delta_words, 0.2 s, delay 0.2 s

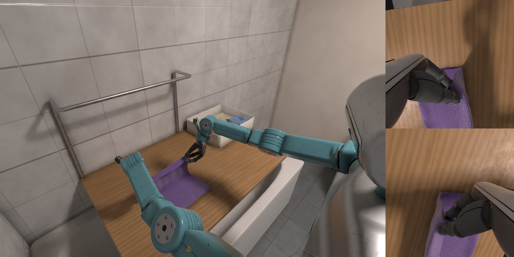R -39 621 746, -81 55 -19, 54 83 13, 0, tips 13 37 126, 21 49 125, 4 50 126. L -197 621 588, 15 55 82, 10 -83 54, 0, tips 14 -42 126, 22 -54 126, 4 -51 127. Base. Camera 762, -1 51 86, 100 1 0

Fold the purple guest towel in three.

R right 20 down 22 near 19 tipaway 1 ccw 4 tipright 4t504519493i499491496m500495498 L right 20 down 21 near 19 tipnear 4 cw 3 tipleft 1 open 1t502483494i499511496m501507497 B500500500
